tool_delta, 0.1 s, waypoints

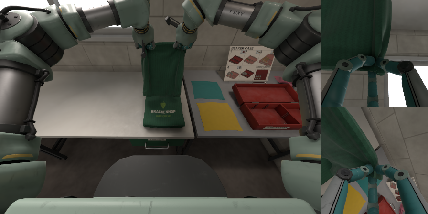R 109 206 602, 0 68 74, 85 -38 36, 4, tips 0 -11 146, 7 5 146, -11 1 147. L -73 206 601, 0 67 74, -86 38 -35, 5, tips 0 10 145, 11 -2 143, -5 -9 144. Base. Head 0 49. Camera 1467, 0 75 66, 100 0 0

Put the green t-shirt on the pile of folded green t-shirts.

R529523556498503500540t500531477i464477462m542481460 L470478555498505501527t500471478i466515471m531523467 B500499500 E502500
